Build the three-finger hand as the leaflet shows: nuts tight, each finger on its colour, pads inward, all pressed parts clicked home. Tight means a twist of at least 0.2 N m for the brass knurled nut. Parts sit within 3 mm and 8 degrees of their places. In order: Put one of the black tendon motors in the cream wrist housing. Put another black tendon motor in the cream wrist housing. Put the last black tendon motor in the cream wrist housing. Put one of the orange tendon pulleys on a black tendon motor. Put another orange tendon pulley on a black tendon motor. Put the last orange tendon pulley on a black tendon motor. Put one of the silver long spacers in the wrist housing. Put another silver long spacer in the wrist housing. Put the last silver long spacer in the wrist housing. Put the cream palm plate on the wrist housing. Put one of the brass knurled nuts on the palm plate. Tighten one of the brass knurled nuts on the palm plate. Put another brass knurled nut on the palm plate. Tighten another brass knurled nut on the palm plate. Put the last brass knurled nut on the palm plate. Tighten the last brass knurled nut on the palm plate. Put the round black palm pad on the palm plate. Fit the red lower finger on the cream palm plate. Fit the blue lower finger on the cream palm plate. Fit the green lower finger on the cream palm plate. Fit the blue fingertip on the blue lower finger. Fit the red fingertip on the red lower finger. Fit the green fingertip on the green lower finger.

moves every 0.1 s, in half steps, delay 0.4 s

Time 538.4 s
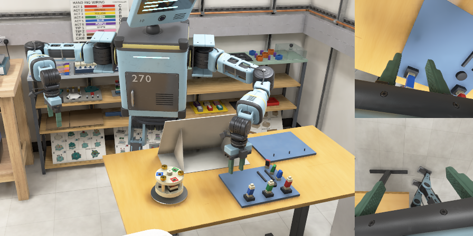C527 R365716663499600501445499584110e329655730 L575745608500600500585500553045e604663675

L605522518500482500500
L579516514501486498500
L554510509501492498500
L527506503500496500500
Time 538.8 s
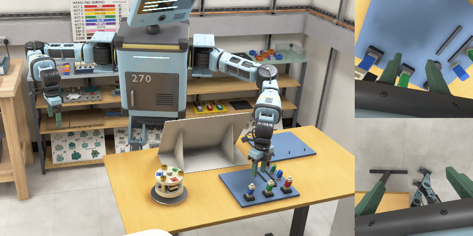C527 R365716663499600501445499584110e329655730 L601751612499600500576501565045e609664682

hold
hold
hold
hold
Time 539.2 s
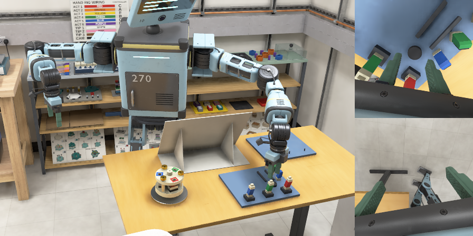C527 R365716663499600501445499584110e329655730 L614754614500600500571500570045e610665684

hold
L498512499
L498526499
L500540500
L501546498
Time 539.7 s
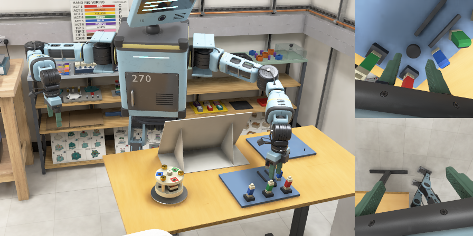C527 R365716663499600501445499584110e329655730 L614754614500600500571500570045e610665684

L501542498498500499500
L500530500
L500516500
hold
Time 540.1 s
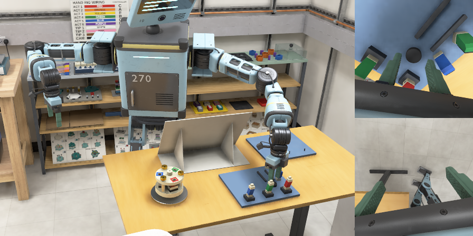C527 R365716663499600501445499584110e329655730 L613761614500600500571500570045e608669682

hold
hold
L500500500500500500478
hold
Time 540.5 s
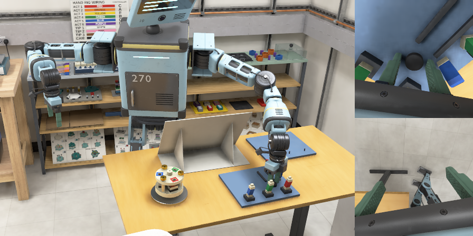C527 R365716663499600501445499584110e329655730 L613766614500600499571500570045e607671681

hold
hold
L499490502
L497472501
L481454497
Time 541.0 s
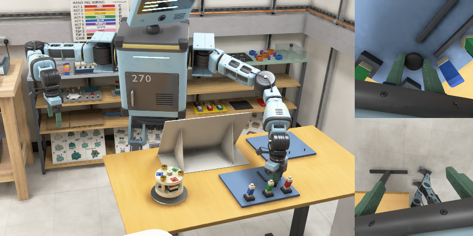C527 R365716663499600501445499584110e329655730 L613766614500600499571500570031e607671681

L446442491
L415444488e503468495
L394458486
L384472484
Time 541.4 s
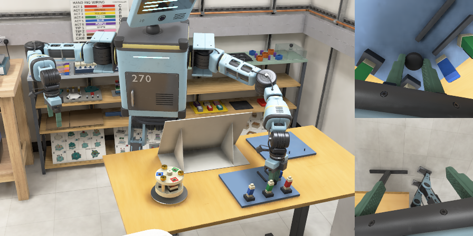C527 R365716663499600501445499584110e329655730 L610759614500600499571500570031e608668682

L381474482
L382474483
L381474485
L382476483e459492449
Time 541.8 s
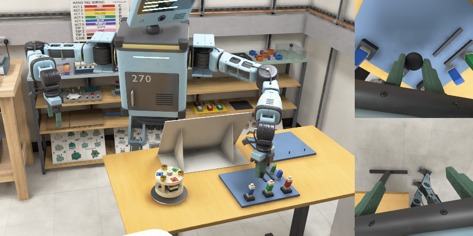C527 R365716663499600501445499584110e329655730 L590751611500600500571500570031e608663680

L381474482502500501500
L382474483
L381474485
L383474486
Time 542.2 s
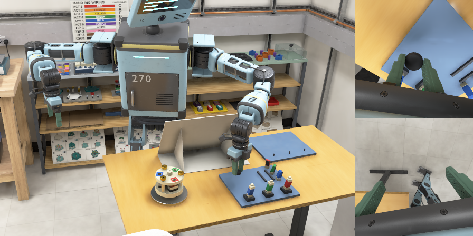C527 R365716663499600501445499584110e329655730 L561744607500600500571500570031e601662670

L381474485
L382476483e423490450
L382474483
L384474484
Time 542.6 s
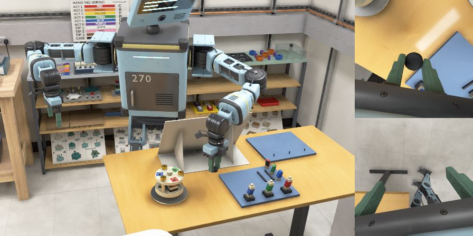C527 R365716663499600501445499584110e329655730 L539739604500600500571500570031e588661659

L387480486
L408488488
L436502492
L466510494
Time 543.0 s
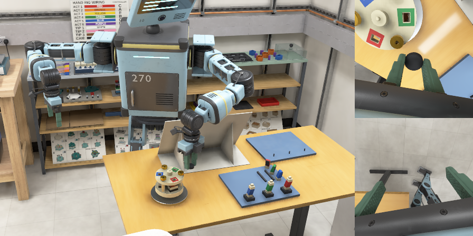C527 R365716663499600501445499584110e329655730 L510733600500600501571499570031e571660649

L488506497
hold
hold
hold
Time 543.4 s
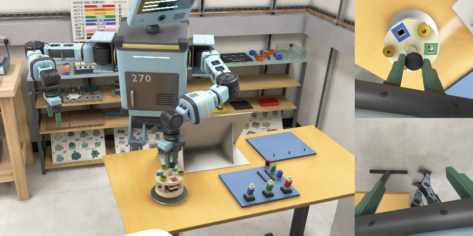C527 R365716663499600501445499584110e329655730 L498733599500600501571499570031e558661645

hold
L500506500
L500510500
L501512503
L500510500
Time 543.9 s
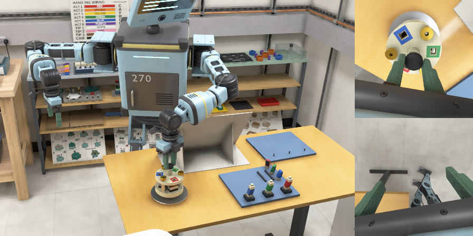C527 R365716663499600501445499584110e329655730 L498733599500600500571500570031e558661645

L500510500
L500508500
L500510500
L500510500
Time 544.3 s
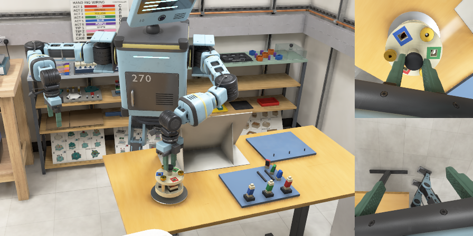C527 R365716663499600501445499584110e329655730 L498736599500600500571500570031e558662645

L500510500
L500508500
L500510500
L500512500
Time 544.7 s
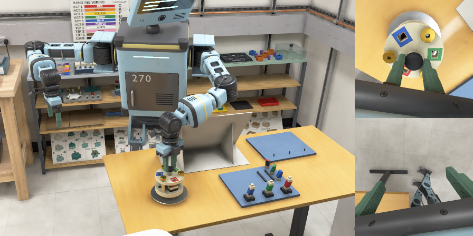C527 R365716663499600501445499584110e329655730 L498738599500600500571500570031e557663645

L500514500
L500500500
hold
hold
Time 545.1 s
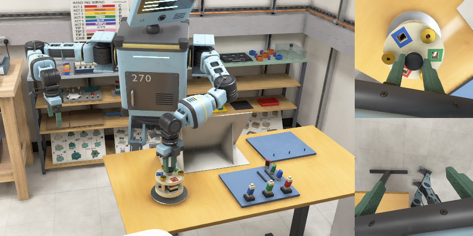C527 R365716664499600501445499584110e329654730 L498738599500600500571500570031e557663645

hold
hold
hold
L500500500500500500514
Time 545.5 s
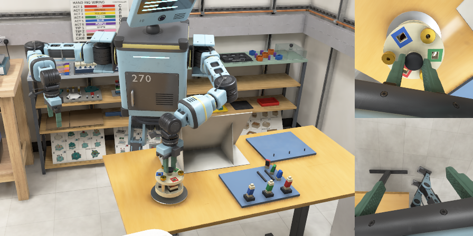C527 R365716663499600501445499584110e329655730 L498738599500600500571500570031e557663645

L500500500500500500509
hold
hold
hold
hold
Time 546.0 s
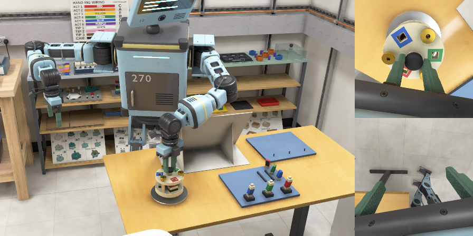C527 R365716663499600501445499584110e329655730 L498738599500600500571500570040e557663645

L502480501
L507460500500496500500
L535454501500478500500
L564466504500460500492
L587484502500448500500
L596500503500444500500
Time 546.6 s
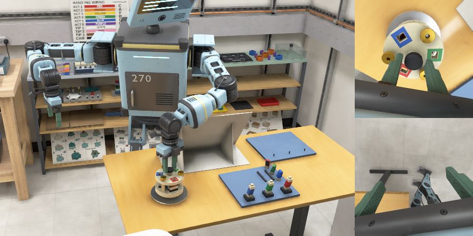C527 R365716663499600501445499584110e329655730 L499735599500600500571500570040e559661645

L596508503500442500500
L594510502500442500500
L596510503500442500500
L598510504500442500500
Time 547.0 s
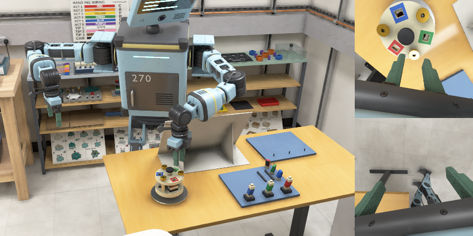C527 R365716663499600501445499584110e329655730 L516730599500600500541500591032e573659650

L595510505500442500500e551496536
L595512505500442500500e545496534
L596510503500442500500
L596510503500442500500
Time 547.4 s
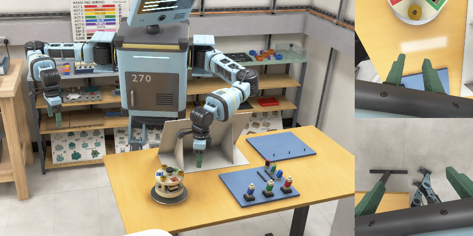C527 R365716663499600501445499584110e329655730 L537732600500600500498500600032e586659657

L596510503500442500500
L596510503500442500500
L598510504500442500500
L596510503500442500500
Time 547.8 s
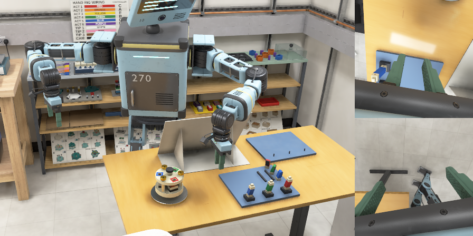C527 R365716663499600501445499584110e329654730 L557734600500600500456500590032e596659665

L596510503500442500500
L596508503500442500500
L596510503500442500500e513498516
L595510505500442500500
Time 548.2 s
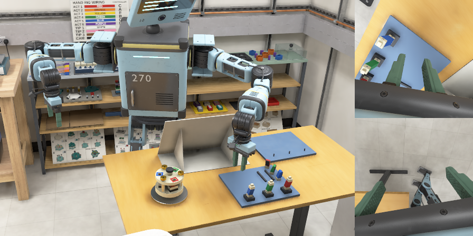C527 R365716663499600501445499584110e329654730 L576736601500600500425500566032e602660672

L595510505500442500500
L596508503498444499500
L593510503500444500500
L586510504500448500500
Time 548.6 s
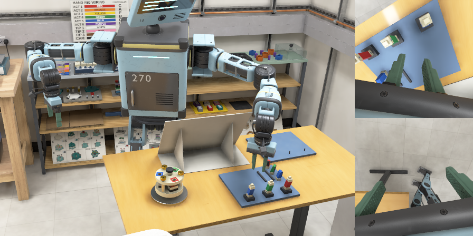C527 R365717663499600501445499584110e329655730 L599738602499600501403499522032e605661675

L565506502500460500500
L544504502501472498500
L522502500499486497500
L507502500
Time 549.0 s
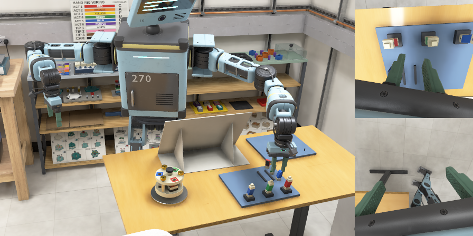C527 R365716663499600501445499584110e329655730 L617740602499600500401499485032e604663675

hold
hold
L499518497
L501536496
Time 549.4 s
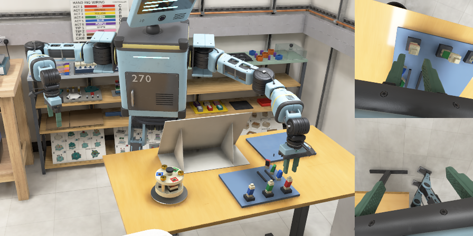C527 R365716663499600501445499584110e329655730 L626741602500600500405500468032e603665673

L501546496
L501548498
L500548500
L500540500
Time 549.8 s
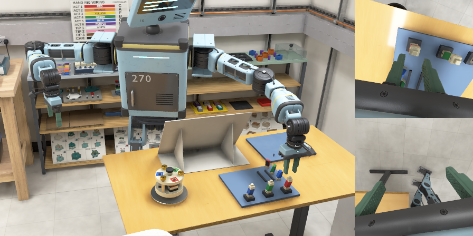C527 R365716663499600501445499584110e329655730 L625745602500600500405500468032e601667672

L500524500
hold
hold
hold
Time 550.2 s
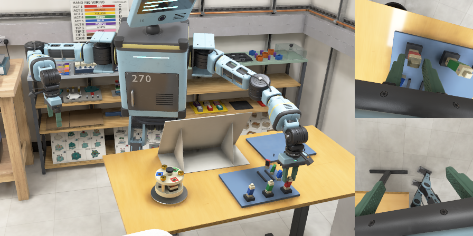C527 R365716663499600501445499584110e329655730 L626753602500600500405500468032e597673669

L500500500502500501479
hold
hold
hold
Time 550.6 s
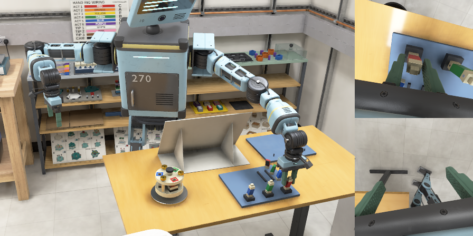C527 R365716663499600501445499584110e329655730 L626755602500600500405500468031e596674668

L500488500
L501470498
L494444498
L479418499
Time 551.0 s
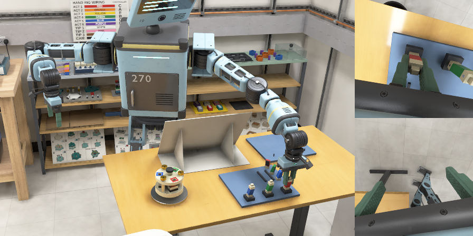C527 R365716663499600501445499584110e329655730 L626755602500600501405500468020e595674667

L453410495500498500500
L420424491500496500500
L398448488500496500500e511464509
L386466488500496500500e499474497
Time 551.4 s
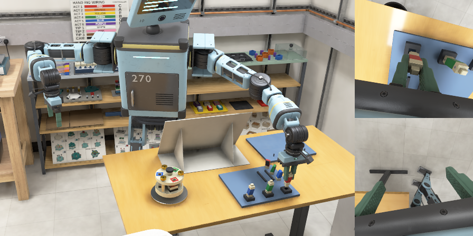C527 R365716663499600501445499584110e329655730 L624744601500600500405500468020e601666672

L380480486502496501500e488484485
L380492486502494501500
L377494484499494502500
L378490485499496502500
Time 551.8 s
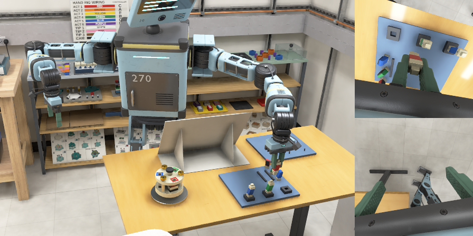C527 R365716663499600501445499584110e329654730 L603731599500600500406500465020e604658675

L380492486500496500500
L378494485500494500500
L378494485
L380494486500496500500e444494454
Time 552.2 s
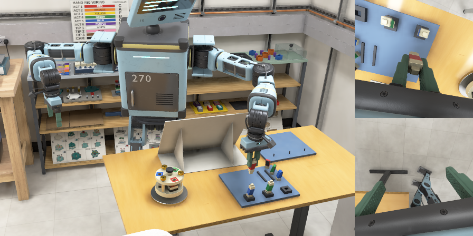C527 R365716663499600501445499584110e329655730 L577729596500600500408500462020e600657669

L380492486500494500500e437492454
L378492485499494502500e431496455
L377494487501496503500e426500456
L379494488502496501500
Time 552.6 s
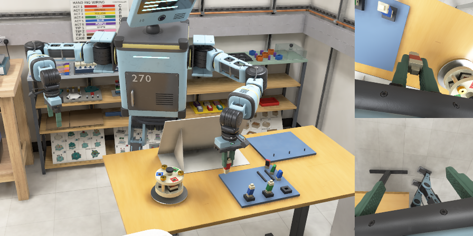C527 R365716663499600501445499584110e329655730 L548728593500600500409500458020e589657659

L382496487500494500500
L386498488
L409510489498496499500
L442524493
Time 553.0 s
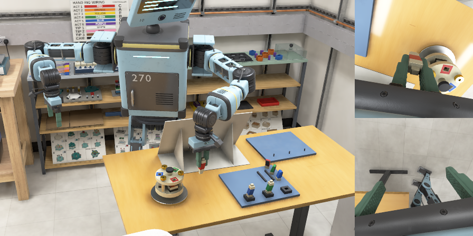C527 R365717663499600501445499584110e329654730 L524727591500600501411500455020e573656650

L473526497
hold
hold
hold
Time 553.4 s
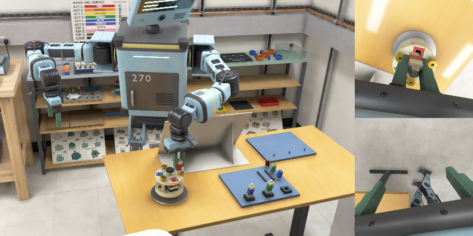C527 R365717663499600501445499584110e329654730 L504730589501600500412501452020e557659644

hold
L500504500502500501500
L500508500
L498510499
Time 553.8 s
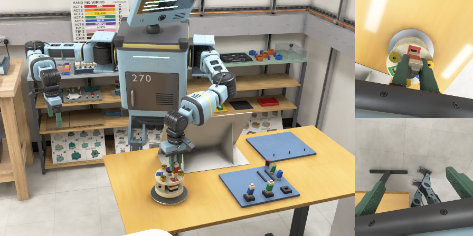C527 R365716663499600501445499584110e329654730 L504730589500600500412500452020e556659644

L499510497
L501510498
L500510500
L500510500
L500512500
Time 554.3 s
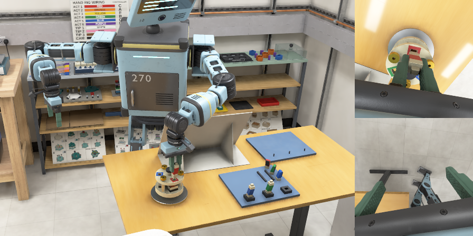C527 R365716663499600501445499584110e329654730 L504732588500600500412500452020e555661644

L500510500
L500510500
L500510500
L500512500
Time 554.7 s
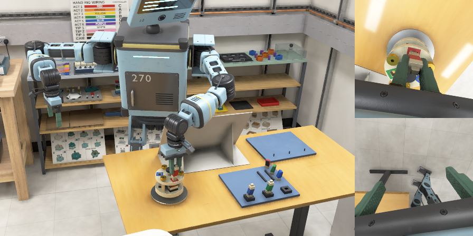C527 R365716663499600501445499584110e329654730 L504734588500600500412500452020e555662644

L500512500
L500516500
L500520500
L499502497
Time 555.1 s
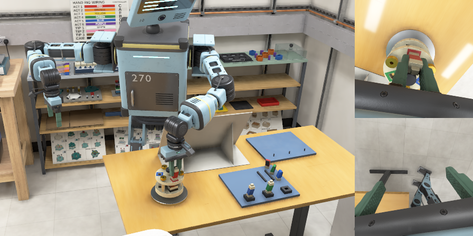C527 R365716663499600501445499584110e329654730 L504736588500600500412500452020e554663644

L500502500
hold
hold
hold
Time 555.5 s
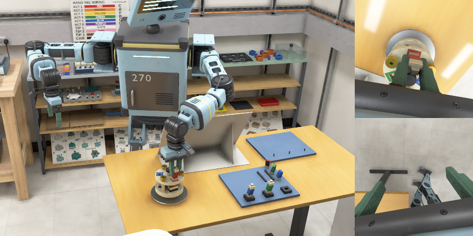C527 R365716664499600501445499584110e329654730 L504736588500600500412500452020e554663644

hold
L500502500500500500515
L500502500500500500509
hold
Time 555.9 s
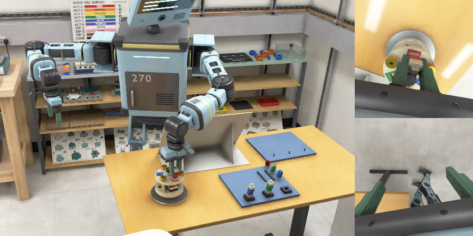C527 R365716663499600501445499584110e329654730 L504736588500600500412500452020e554663644

hold
hold
hold
L500478500
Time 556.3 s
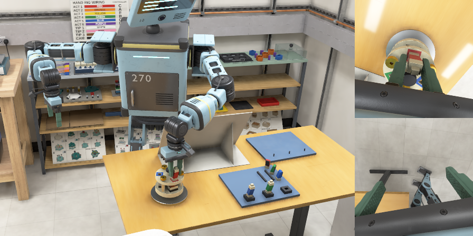C527 R365716663499600501445499584110e329654730 L504737588500600501412500452029e554663644

L500454500
L504422501
L516404501
L550414499500502500500
L588446500502506501504
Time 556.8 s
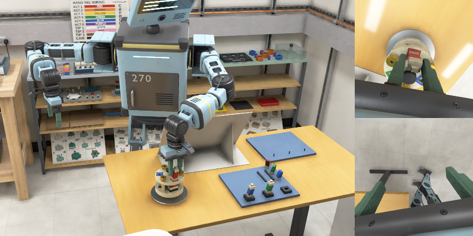C527 R365716663499600501445499584110e329654730 L504732588500600500412500452029e555660644

L612486501502508501500
L617518500500508500500
L617542500500508500500
L615546499500506500500
